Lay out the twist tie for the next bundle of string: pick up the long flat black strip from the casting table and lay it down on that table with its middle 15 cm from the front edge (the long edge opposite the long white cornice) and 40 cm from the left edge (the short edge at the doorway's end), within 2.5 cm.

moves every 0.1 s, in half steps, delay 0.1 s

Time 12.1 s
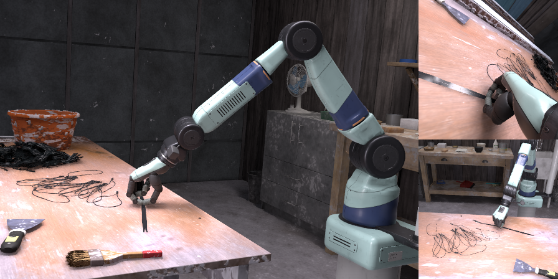C508 R463595580501600500400501506000t517540607i519550608m506544568r490541561l479541555e559478584

hold
Ri501497498
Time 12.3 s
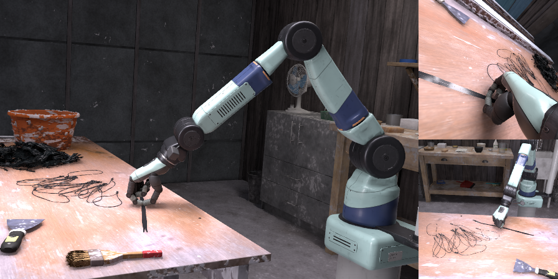C508 R463595580501600500400501506000t517540607i519550608m506544568r490541561l479541555e559478584

Rt500498500i499504499m500500501r500500501l500499501
Rt500489500i498515500m500500502r500499503l500500502
Rt499481500i497519500r500498504l500500503
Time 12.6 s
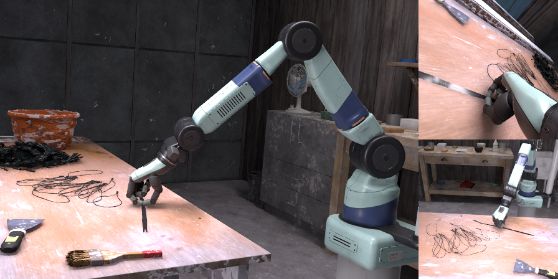C508 R463595580501600500400501506000t517539607i519552607m506544568r490541561l478540555e559478584

Ri497519500m500500502
Rt500489501m500500502r500500502l500500502
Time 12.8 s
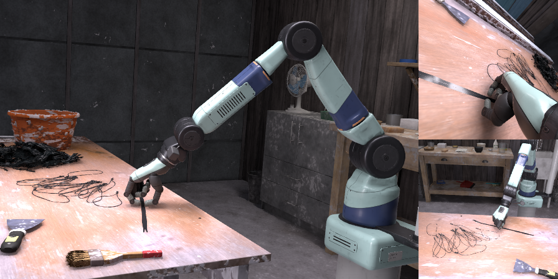C508 R463595580501600500400501506012t517527607i517565608m506544569r490540564l478540557e559478584

Rt500496499i499506500m500500505
Rm500500504r500501501
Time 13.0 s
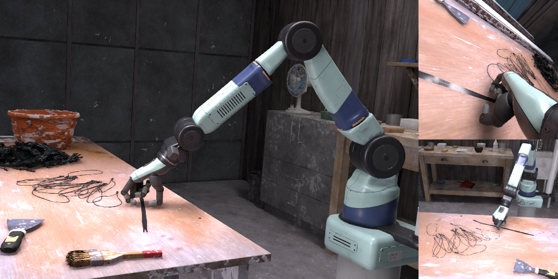C508 R463595580501600500400501506022t517521608i517573607m506544571r490540565l478540558e559478584

Rl500499501
R500498500r500500501
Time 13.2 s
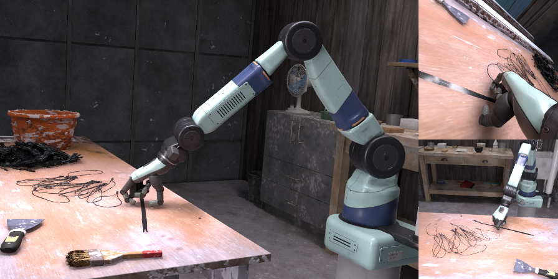C508 R463595580501600500400501506023t517520606i516574608m506544574r490540565l478540559e559478584

R500496500l501499501
R500482500498500501500
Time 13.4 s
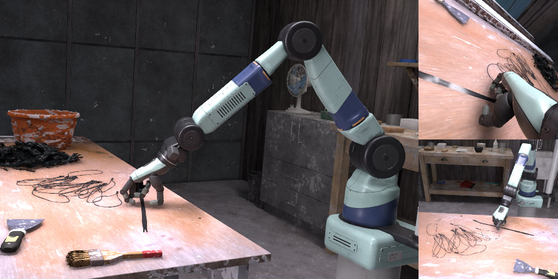C508 R463595580501600500400501506023t517520606i516574608m506544574r490540566l478539559e560478584

R503464500
R508436501
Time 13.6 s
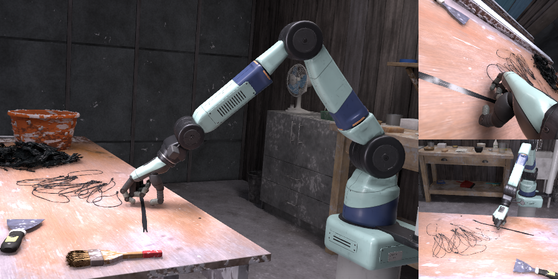C508 R463593580500600500400500506023t517520606i516574608m506544574r490540566l479539560e561477585

R516414500
R527398498
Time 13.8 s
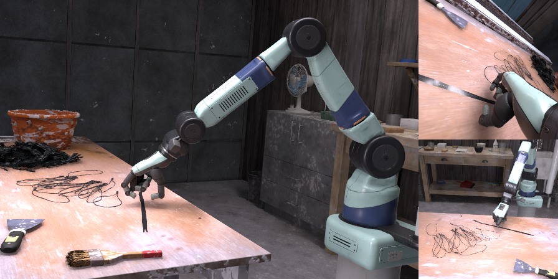C508 R464587580500600500400500506023t517520606i516574608m506544574r490540566l479539560e564474586

R537392498
R543402498
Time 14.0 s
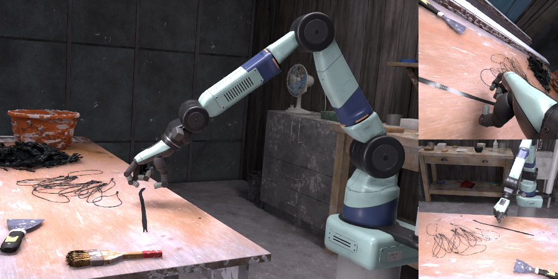C508 R466579580500600500400500506023t517520606i516574608m506544574r490540566l479539560e570470587

R540418498500500500500
R529448497
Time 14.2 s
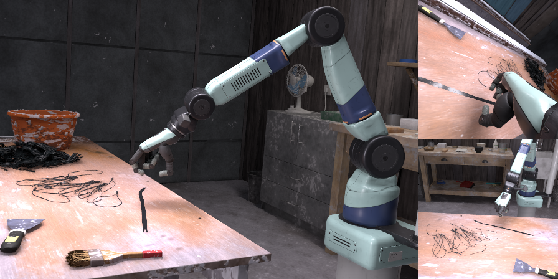C508 R470571580500600500400500506023t517520606i516574608m506544574r490540566l479539560e576466588

R514472498
hold
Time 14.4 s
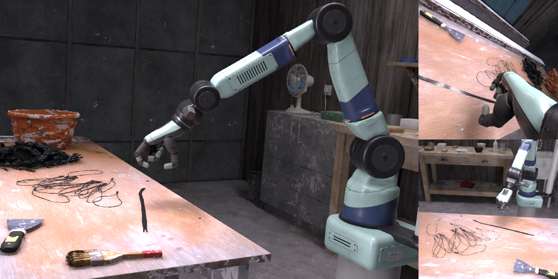C508 R471568580500600500400500506023t517520606i516574608m506544574r490540566l479539560e579465588

hold
hold
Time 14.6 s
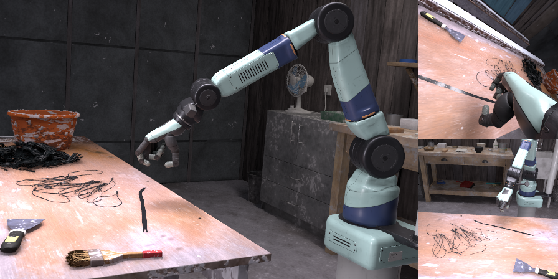C508 R471568580500600500400500506023t517520606i516574608m506544574r490540566l479539560e579464588

hold
hold
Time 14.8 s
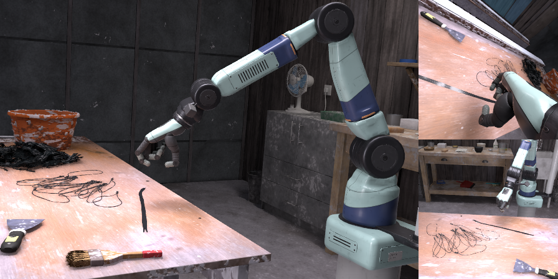C508 R471568580500600500400500506023t517520606i516574608m506544574r490540566l479539560e579464589

hold
hold
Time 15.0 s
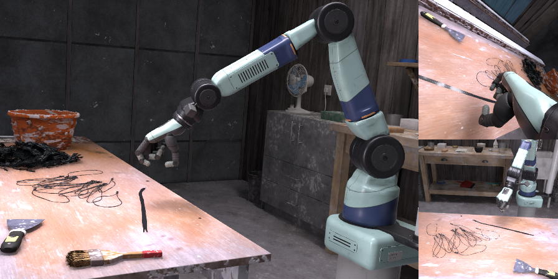C508 R471568580500600500400500506023t517520606i516574608m506544574r490540566l479539560e579464589

hold
hold
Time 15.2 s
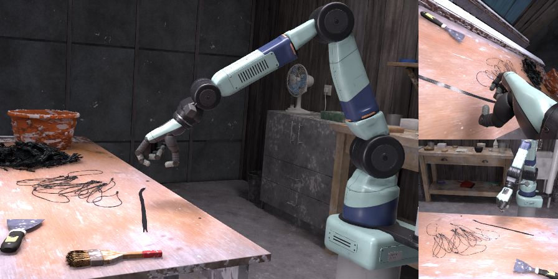C508 R471568580500600500400500506023t517520606i516574608m506544574r490540566l479539560e579464589

done
